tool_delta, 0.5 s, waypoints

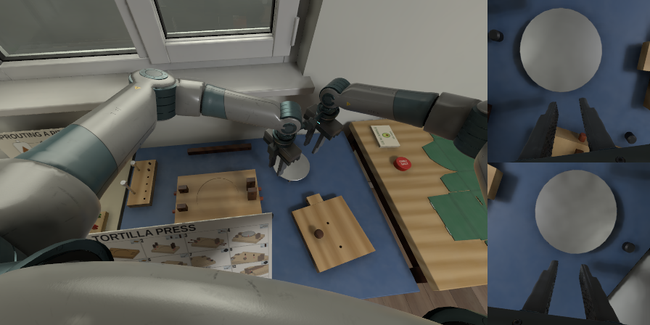R 268 666 503, 0 100 0, -56 -1 83, 36. L 119 666 402, 0 100 -1, 56 -1 -83, 36. Base. Head 9 57. Camera 737, 0 84 54, 100 0 0

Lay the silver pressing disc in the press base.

R500501510501499500500 L499498511500500500500
